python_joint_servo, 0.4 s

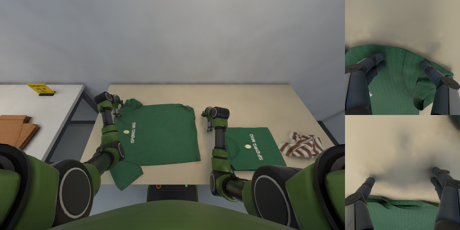R joints 6 2 104 14 -69 159, 539 -248 819, 0 0 -100, -97 -24 0, 121, tips 0 -70 145, 12 68 146, -12 69 146. L joints 22 24 75 19 -64 150, 643 410 819, -1 0 -100, 100 -9 -1, 73, tips 0 46 145, 12 -45 146, -12 -45 147. Torso joints 614. Base. Head 0 57. Camera 103 0 1606, 54 0 -84, 0 -100 0
right.servo_j([0.113, 0.036, 1.822, 0.239, -1.197, 2.780])
right.gripper.move(0.121)
right.move_thumb(0.000, -0.070, 0.145)
right.move_index(0.012, 0.068, 0.146)
right.move_middle(-0.012, 0.069, 0.146)
left.servo_j([0.379, 0.413, 1.317, 0.326, -1.113, 2.627])
left.gripper.move(0.073)
left.move_thumb(0.000, 0.046, 0.145)
left.move_index(0.012, -0.045, 0.146)
left.move_middle(-0.012, -0.045, 0.147)
torso.move(0.614)
base.move(0.000, 0.000, 0.000)
head.move(0.001, 1.002)

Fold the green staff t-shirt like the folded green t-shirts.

right.servo_j([0.139, 0.042, 1.815, 0.252, -1.201, 2.759])
right.move_index(0.012, 0.069, 0.146)
right.move_middle(-0.012, 0.068, 0.147)
left.servo_j([0.407, 0.441, 1.269, 0.350, -1.101, 2.587])
left.move_index(0.012, -0.045, 0.147)
left.move_middle(-0.012, -0.046, 0.147)
head.move(-0.001, 1.003)
